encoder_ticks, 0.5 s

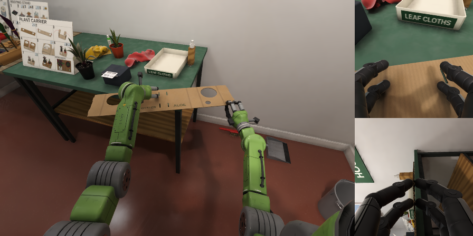R joints 22 -14 60 46 93 -27 101, 713 -351 863, 100 2 0, 0 0 -100, 1, tips 18 -8 147, 18 9 147, -18 9 147, -18 -8 147. L joints -9 32 31 48 18 -64 107, 832 72 890, 82 -14 -56, -17 -99 0, 80, tips 18 48 146, 18 -48 147, -18 -48 147, -18 48 146. Torso joints 558. Base. Head -6 45. Camera 112 -10 1407, 70 -8 -71, -11 -99 0
2302,1890,2731,2567,3107,1740,3196,1,18,-8,147,18,9,147,-18,9,147,-18,-8,147,1942,2414,2396,2594,2252,1316,3263,80,18,48,146,18,-48,147,-18,-48,147,-18,48,146,558,0,0,2048,1976,2564

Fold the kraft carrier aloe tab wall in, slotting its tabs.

2301,1894,2723,2579,3084,1742,3154,0,18,27,123,18,-39,109,-18,-39,109,-18,35,111,1942,2416,2389,2587,2253,1318,3260,81,18,48,147,18,-49,147,-18,-51,147,-18,52,146,558,0,0,2048,1976,2564
